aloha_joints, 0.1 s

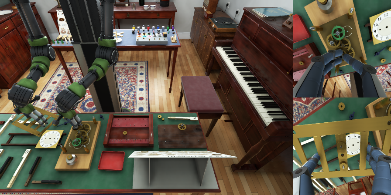R joints -8 2 91 -36 -112 -67, 446 -230 948, 0 0 -100, 40 92 0, 109, tips 0 -63 146, 12 63 147, -12 63 147. L joints -21 12 80 37 -94 86, 484 5 949, 3 5 -100, -44 -89 -5, 1, tips 0 11 145, 12 -7 147, -12 -7 146. Torso joints 817. Base. Camera 980 401 1655, -71 0 -71, 1 100 -1
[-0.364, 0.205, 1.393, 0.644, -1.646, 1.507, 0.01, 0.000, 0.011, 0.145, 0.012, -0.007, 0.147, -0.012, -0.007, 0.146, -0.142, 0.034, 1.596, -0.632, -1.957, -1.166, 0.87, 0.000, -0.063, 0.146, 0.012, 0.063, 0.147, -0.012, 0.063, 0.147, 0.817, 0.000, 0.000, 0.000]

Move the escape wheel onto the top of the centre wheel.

[-0.364, 0.206, 1.362, 0.643, -1.621, 1.488, 0.00, 0.000, 0.008, 0.143, 0.012, -0.003, 0.145, -0.012, -0.005, 0.145, -0.142, 0.033, 1.601, -0.632, -1.961, -1.169, 0.75, 0.000, -0.028, 0.147, 0.012, 0.037, 0.149, -0.012, 0.036, 0.149, 0.817, 0.000, 0.000, 0.000]
